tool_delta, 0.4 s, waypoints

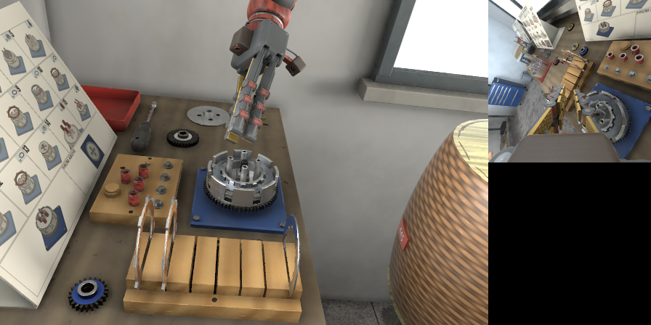R 24 275 516, -16 58 -80, -50 65 57, 18. Base. Camera 1256, 6 55 84, 99 -12 0

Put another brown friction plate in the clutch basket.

R544486546492468440500 B500500500
